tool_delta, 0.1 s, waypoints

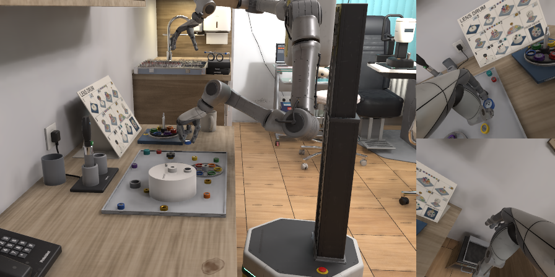R -118 195 2150, 0 100 0, -96 0 27, 104, tips 9 -10 133, 25 112 135, 7 113 135, -11 113 131. L -77 496 1570, -1 99 15, 100 0 9, 11, tips 15 -31 134, 16 -69 135, 7 -49 67, -11 -47 60. Base. Camera 574, 0 30 95, 100 -1 0

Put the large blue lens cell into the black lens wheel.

R500500500500500499500 L554478506496502523489t501485495i502515495m500500501r500501500
